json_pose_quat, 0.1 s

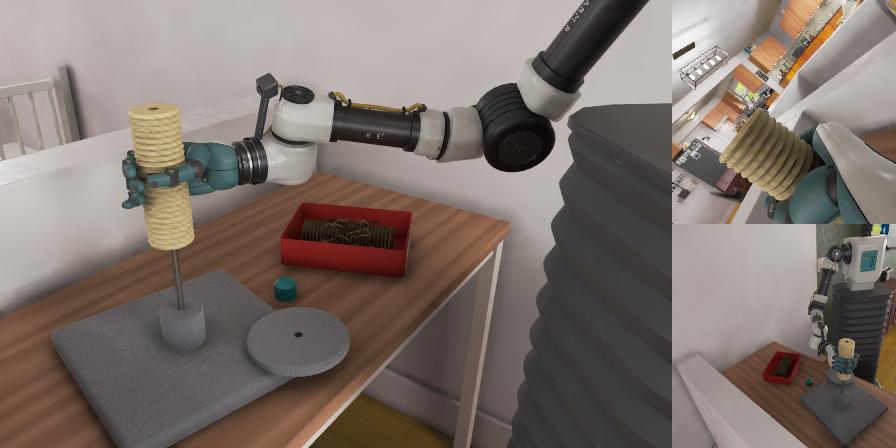R 608 -224 291, 47 88 0, 88 -47 1, 13, tips 17 23 122, 22 56 122, 5 46 121, -12 51 118, -28 78 110. Base. Camera 455 419 536, -12 -89 -44, -99 12 1
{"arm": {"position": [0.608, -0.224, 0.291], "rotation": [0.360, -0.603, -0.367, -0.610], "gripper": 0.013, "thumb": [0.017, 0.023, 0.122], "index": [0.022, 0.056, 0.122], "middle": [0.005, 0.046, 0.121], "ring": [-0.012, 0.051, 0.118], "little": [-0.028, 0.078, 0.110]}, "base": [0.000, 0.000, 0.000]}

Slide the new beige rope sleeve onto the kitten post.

{"arm": {"position": [0.608, -0.224, 0.261], "rotation": [0.360, -0.604, -0.368, -0.609], "gripper": 0.000, "thumb": [0.020, 0.057, 0.111], "index": [0.020, 0.041, 0.117], "middle": [0.005, 0.043, 0.119], "ring": [-0.012, 0.046, 0.116], "little": [-0.027, 0.079, 0.110]}}
